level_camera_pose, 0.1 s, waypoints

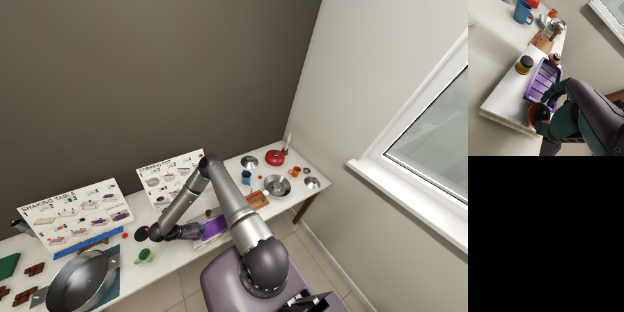R -207 878 294, 1 100 2, 92 -2 38, 37, tips 15 21 124, 23 73 126, 6 73 125, -10 41 66, -21 39 60. Base. Camera 991, 0 71 71, 100 0 0
R448719324501600502592498538037t500500500i500500500m500500500r500500500l500500500 B500500500

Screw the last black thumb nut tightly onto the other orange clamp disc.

R448719323499600503552498585038r500500499l499501499
